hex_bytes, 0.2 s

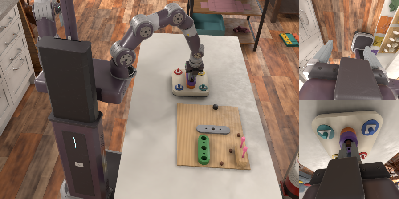R 260 1122 1536, -3 97 26, -100 0 -10, 15. L -564 932 1822, 0 100 0, 98 0 -22, 94. Base. Camera 1219, 1 64 76, 100 -1 0

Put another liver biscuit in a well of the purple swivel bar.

7FB804803800800800AED800800800800800800000800800800
